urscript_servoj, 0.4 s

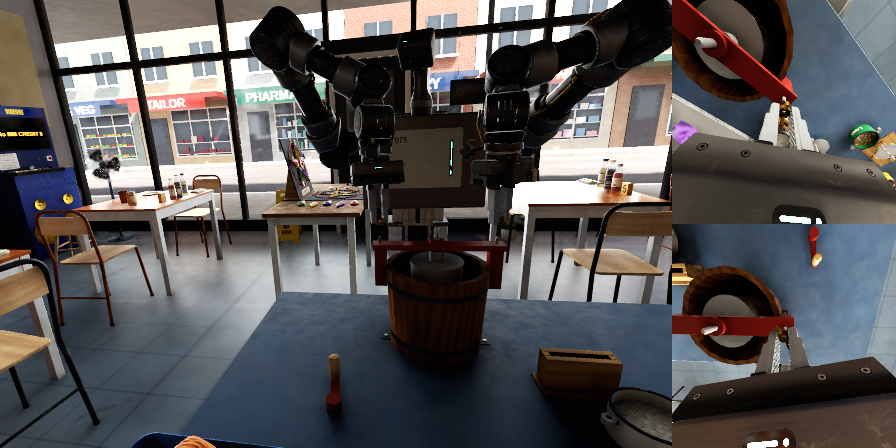R joints 136 16 -117 132 -54 12 11, 421 -116 296, 21 5 -98, 21 -98 0, 14. L joints 125 20 -106 121 -70 26 38, 428 128 295, 0 1 -100, -45 89 1, 15. Torso joints 696. Base. Camera 1150 -84 482, -95 -17 -26, -16 99 -5
servoj([2.3739, 0.2766, -2.0464, 2.3033, -0.9379, 0.2174, 0.1879]) # right
rq_move(223) # right
servoj([2.1779, 0.3405, -1.8568, 2.1157, -1.2157, 0.4502, 0.6680]) # left
rq_move(221) # left
set_torso([0.696])
set_base([0.000, 0.000, 0.0000])

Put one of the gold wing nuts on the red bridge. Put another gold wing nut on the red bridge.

servoj([2.3392, 0.2650, -2.0574, 2.3101, -0.9376, 0.1738, 0.1957]) # right
rq_move(254) # right
servoj([2.1468, 0.3366, -1.8671, 2.1245, -1.2082, 0.4125, 0.6767]) # left
rq_move(255) # left
set_base([0.000, 0.000, -0.0002])
